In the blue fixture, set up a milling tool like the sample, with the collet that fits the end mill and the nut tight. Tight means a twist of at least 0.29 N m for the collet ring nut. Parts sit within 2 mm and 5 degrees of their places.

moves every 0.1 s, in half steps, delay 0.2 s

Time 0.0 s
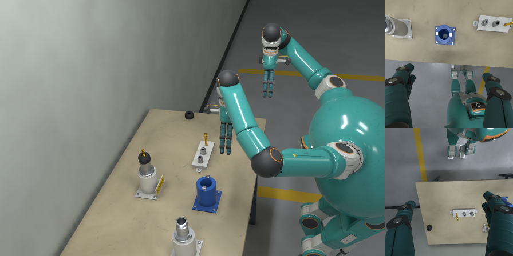C537 R568704586500600500477500403126t500425646i512574647m488574647e591681648 L518709509500600500524500597126t500575645i512426647m488426647e541685446

hold
B502500505
B509500519
B517501536
B524501551
B528501559
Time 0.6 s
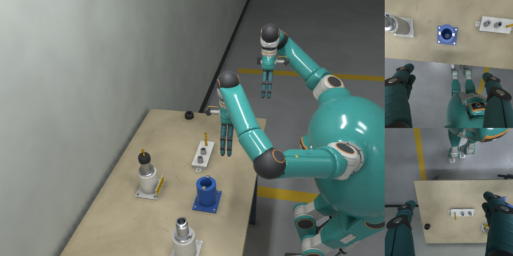C537 R564703584499600500480500402126t500425646i512574647m488574647e586681647 L518709505500600500521500598126t500575645i512426647m488426647e542685444

B529501562
B526502558
B521502548
B515501533
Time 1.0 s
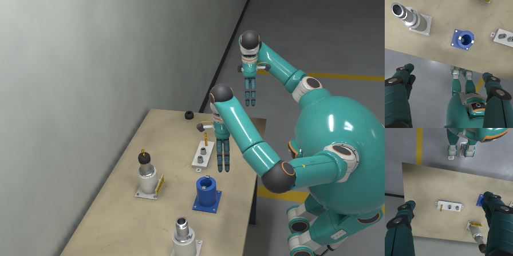C537 R543704571500600500498500400126t500425646i512574647m488574647e556681638 L511710485500600500503500600126t500575645i512426647m488426647e547685430

B507500516
hold
hold
hold
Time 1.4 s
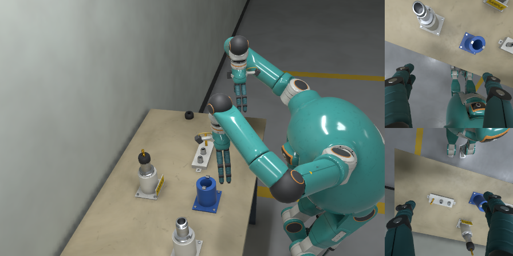C537 R534704563500600500507500400126t500425646i512574647m488574647e538681629 L510710474500600501494499600126t500575645i512426647m488426647e551685421

hold
hold
hold
hold
